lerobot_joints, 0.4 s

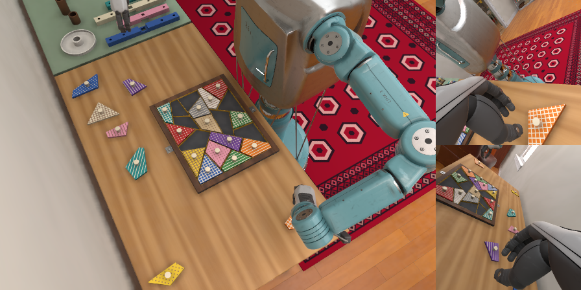R joints 66 78 -55 105 110 -67 -44, 448 -339 182, 0 0 -100, 42 91 0, 25, tips 15 27 124, 21 67 125, 4 66 125. L joints 50 91 -61 94 120 -91 -127, 286 477 89, 0 0 -100, 57 82 0, 25, tips 15 -26 124, 21 -67 125, 4 -67 125. Torso joints 286. Base. Camera 614 622 986, -22 -42 -88, -87 49 -1
{"right_j1.pos": 66.4, "right_j2.pos": 77.9, "right_j3.pos": -54.9, "right_j4.pos": 105.0, "right_j5.pos": 109.7, "right_j6.pos": -67.3, "right_j7.pos": -44.1, "right_grip.pos": 26, "right_thumb_x.pos": 14.7, "right_thumb_y.pos": 27.0, "right_thumb_z.pos": 124.2, "right_index_x.pos": 21.1, "right_index_y.pos": 66.7, "right_index_z.pos": 125.4, "right_middle_x.pos": 4.3, "right_middle_y.pos": 66.4, "right_middle_z.pos": 124.9, "left_j1.pos": 49.7, "left_j2.pos": 90.9, "left_j3.pos": -61.3, "left_j4.pos": 94.1, "left_j5.pos": 120.3, "left_j6.pos": -91.4, "left_j7.pos": -126.6, "left_grip.pos": 27, "left_thumb_x.pos": 15.0, "left_thumb_y.pos": -26.4, "left_thumb_z.pos": 124.2, "left_index_x.pos": 20.9, "left_index_y.pos": -66.9, "left_index_z.pos": 125.2, "left_middle_x.pos": 3.7, "left_middle_y.pos": -66.8, "left_middle_z.pos": 125.4, "t1.pos": 286.5, "forward.pos": 0.0, "left.pos": 0.0, "turn_left.pos": 0.0}

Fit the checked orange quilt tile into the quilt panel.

{"right_j1.pos": 66.4, "right_j2.pos": 77.9, "right_j3.pos": -54.9, "right_j4.pos": 105.0, "right_j5.pos": 109.6, "right_j6.pos": -67.3, "right_j7.pos": -44.0, "right_grip.pos": 26, "right_thumb_x.pos": 14.7, "right_thumb_y.pos": 27.2, "right_thumb_z.pos": 124.2, "right_index_x.pos": 21.1, "right_index_y.pos": 66.7, "right_index_z.pos": 125.4, "right_middle_x.pos": 4.3, "right_middle_y.pos": 66.5, "right_middle_z.pos": 124.9, "left_j1.pos": 47.4, "left_j2.pos": 90.4, "left_j3.pos": -63.2, "left_j4.pos": 92.4, "left_j5.pos": 119.8, "left_j6.pos": -88.5, "left_j7.pos": -129.7, "left_grip.pos": 26, "left_thumb_x.pos": 15.1, "left_thumb_y.pos": -26.0, "left_thumb_z.pos": 124.2, "left_index_x.pos": 20.9, "left_index_y.pos": -67.0, "left_index_z.pos": 125.1, "left_middle_x.pos": 3.7, "left_middle_y.pos": -66.7, "left_middle_z.pos": 125.4, "t1.pos": 286.5, "forward.pos": 0.0, "left.pos": 0.1, "turn_left.pos": 0.0}
